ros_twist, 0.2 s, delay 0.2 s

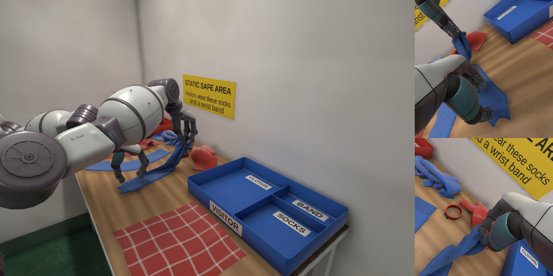R 798 -124 129, 0 0 -100, 95 31 0, 0, tips 20 54 151, 30 69 154, 5 66 153. L 570 -127 44, -1 0 -100, -100 -2 1, 47, tips 21 -24 153, 29 -91 154, 6 -92 154. Base. Camera 382 -884 477, 54 76 -36, 82 -57 1

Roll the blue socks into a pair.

right_twist: {linear: {x: 0.000, y: 0.000, z: 0.000}, angular: {x: 0.00, y: 0.00, z: 0.00}}
right_gripper: {position: 0.000}
right_thumb: {thumb_x: 0.000, thumb_y: 0.000, thumb_z: 0.000}
right_index: {index_x: 0.000, index_y: 0.000, index_z: 0.000}
right_middle: {middle_x: 0.000, middle_y: 0.000, middle_z: 0.000}
left_twist: {linear: {x: 0.002, y: -0.007, z: -0.037}, angular: {x: 0.00, y: 0.00, z: 0.00}}
left_gripper: {position: 0.047}
left_thumb: {thumb_x: 0.000, thumb_y: 0.000, thumb_z: 0.000}
left_index: {index_x: 0.000, index_y: 0.000, index_z: 0.000}
left_middle: {middle_x: 0.000, middle_y: 0.000, middle_z: 0.000}
cmd_vel: {linear: {x: 0.000, y: 0.000}, angular: {z: 0.00}}
